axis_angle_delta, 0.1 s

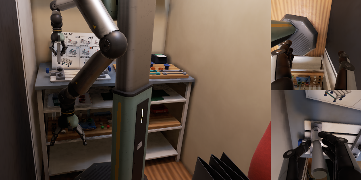R 625 -180 952, 0 0 -100, -50 -87 0, 26, tips 0 -20 144, 23 15 145, 0 23 147, -23 15 145. L 75 252 671, 0 2 -100, 66 75 1, 126, tips 0 76 145, 23 -74 147, 0 -74 147, -23 -74 147. Base. Camera -646 888 1301, 47 -81 -35, -85 -52 6

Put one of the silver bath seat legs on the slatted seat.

right position: 0.2 0.3 -0.6; rotation: -0.28 -0.59 0.76 0.6; gripper: 1.2; thumb: 0.0 0.7 -0.2; index: 0.0 0.1 0.0; middle: 0.0 -1.2 -0.3; ring: 0.0 0.0 0.0
left position: 0.0 0.0 0.0
base: 0.0 0.0 0.0
